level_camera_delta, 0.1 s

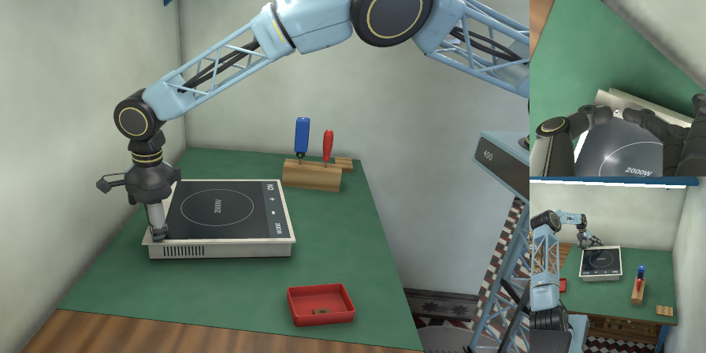R -232 478 705, -3 100 8, -42 -9 90, 14, tips 0 -20 158, 30 120 160, 0 17 160, -30 122 159. Base. Camera 557, 2 43 90, 100 -4 0

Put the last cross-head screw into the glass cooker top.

R500500500500500500501t500500500i500504497m500500500r500503498 B500500500
